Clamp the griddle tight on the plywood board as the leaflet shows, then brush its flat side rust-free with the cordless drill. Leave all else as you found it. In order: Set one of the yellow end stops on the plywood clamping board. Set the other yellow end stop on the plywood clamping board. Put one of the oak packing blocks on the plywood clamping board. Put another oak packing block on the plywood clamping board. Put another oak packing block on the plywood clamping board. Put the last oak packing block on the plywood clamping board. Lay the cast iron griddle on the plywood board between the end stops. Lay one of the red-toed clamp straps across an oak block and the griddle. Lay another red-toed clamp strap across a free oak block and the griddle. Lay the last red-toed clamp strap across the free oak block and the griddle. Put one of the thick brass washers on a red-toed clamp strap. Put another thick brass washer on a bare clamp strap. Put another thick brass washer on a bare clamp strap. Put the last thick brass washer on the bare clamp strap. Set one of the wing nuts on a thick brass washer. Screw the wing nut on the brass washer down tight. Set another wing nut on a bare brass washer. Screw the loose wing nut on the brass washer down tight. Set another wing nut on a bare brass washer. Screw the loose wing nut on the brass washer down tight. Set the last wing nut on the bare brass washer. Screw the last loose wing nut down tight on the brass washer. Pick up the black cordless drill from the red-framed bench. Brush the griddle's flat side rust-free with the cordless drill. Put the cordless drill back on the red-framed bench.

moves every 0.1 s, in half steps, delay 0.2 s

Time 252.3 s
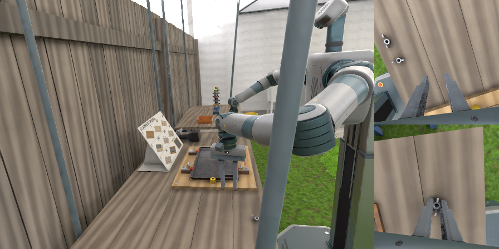C516 R582649665500600500590500457016e659543667 L534627445499600500407499536035e568545368

L542498427500492498500
L542498427500492498500
L542498427
L542498427500494500500
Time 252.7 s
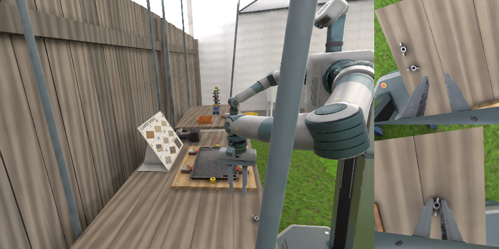C516 R582649665500600500590500457016e658543667 L540626435500600500405499532035e575543361

L540498428500492500500
L541498425500492500500
L546498418500490500500
L549498414500490500500
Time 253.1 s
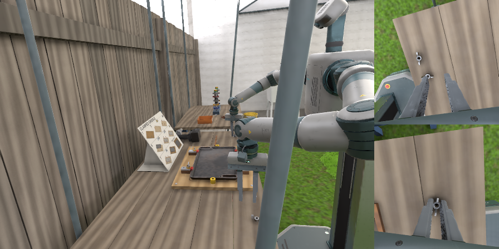C516 R582649665500600500590500457016e658543667 L546626423500600501404500529035e587540353

L539498434
L523498461
hold
hold
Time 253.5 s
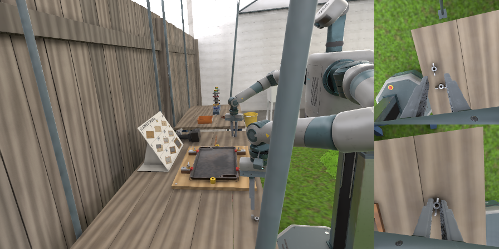C516 R582649665500600500590500457016e658543667 L553626411500600501403499524035e600537345

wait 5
L500500502
hold
hold
hold
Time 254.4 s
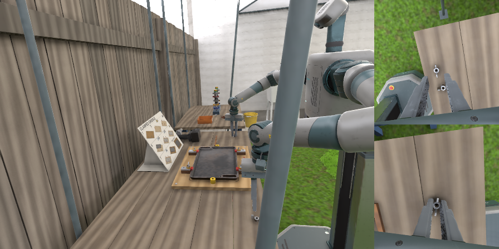C516 R582649665500600500590500457016e658543667 L553626410500600501403500524035e602536344

R502480498
R502452498
R499414496500498500500
R494392489500490500500
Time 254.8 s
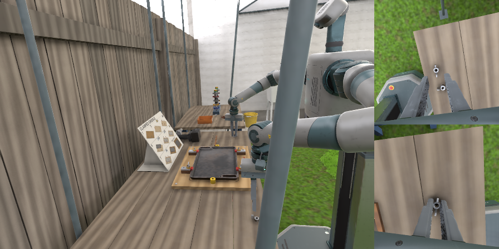C516 R582648665500600500590500457016e658543667 L553627410500600501403500524035e602536344

R474392468500470500500
R449404444500444500500
R422436417500418498500
R404464400500400498500e396520487
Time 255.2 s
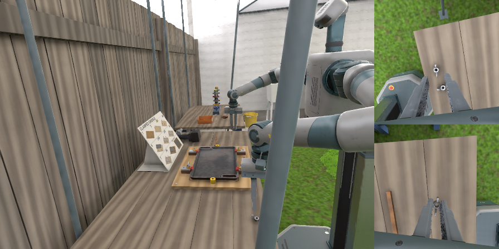C516 R580633663499600500594501465016e661539668 L553626410500600501403500524035e602536344

R394484389500390498500e378524480
R392492386500386500500
R393496383500386502500
R393498383500386502500
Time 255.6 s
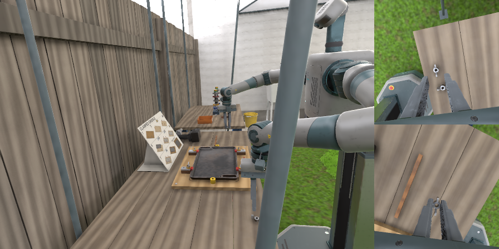C516 R565627647501600500598499517016e648541666 L553627411500600501403500524035e602536344

R393500383500384502500
R391498384500384502500
R389498384500384502500e364512434
R391498384500384500500
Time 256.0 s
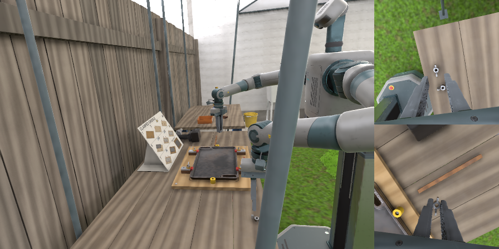C516 R547627629500600500569500572016e628546661 L553626410500600501403500524035e602536344

R391498384500384500500
R391498384500384500500
R391498384498384502500
R391498384498384502500
